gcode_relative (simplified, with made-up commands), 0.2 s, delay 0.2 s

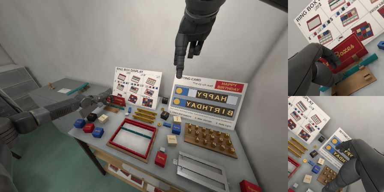R 438 -2 439, 0 0 -100, 100 0 0, 96, tips 15 -12 123, 24 105 124, 6 106 125, -10 40 66, -21 39 59. L 616 438 69, 40 -8 -91, -90 16 -41, 14, tips 15 -32 124, 24 -61 126, 7 -61 125, -10 -41 66, -21 -40 59. Base. Head 15 31. Camera 116 26 543, 79 22 -58, 26 -97 -2

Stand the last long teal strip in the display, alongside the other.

T2 G91 G1 X0.0 Y0.0 Z0.0 A0.0 B0.0 C0.0 S14.6
